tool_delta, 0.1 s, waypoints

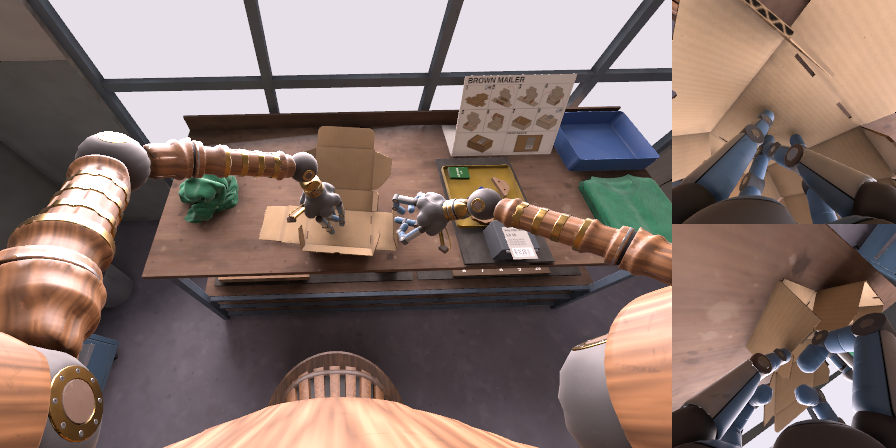R 209 829 520, -63 73 29, -66 -69 30, 13, tips 0 1 178, 34 0 132, 0 34 132, -34 0 132. L -21 879 544, 25 97 -2, -96 25 9, 0, tips 0 -28 160, 30 -5 190, -1 -37 191, -31 -3 189. Base. Head -2 59. Camera 909, 0 85 52, 100 0 0

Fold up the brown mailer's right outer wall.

R496493495506498498501t500500500i500500500m500500502r500500500 L503504514499501499500t500500499i508502502m500504499r484507503 B500500500
